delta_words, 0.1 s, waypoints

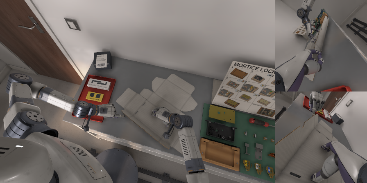R 106 931 254, 0 100 3, -74 -2 68, 96, tips 16 -9 123, 21 106 124, 4 107 125, -13 107 122, -28 104 102. L -185 923 291, 19 95 24, -98 18 7, 0, tips 32 -78 95, 28 -110 121, 5 -40 64, -10 -38 59, -22 -37 54. Base. Camera 946, -3 90 44, 100 4 0

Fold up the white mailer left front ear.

R right 2 down 12 near 5 tipnear 2 tipright 1 close 10t500502501i500500500m502489502r500500500l500500500 L right 10 away 21 tipaway 0t501500500i500499500m500500501r500500500l500500500 B500500500
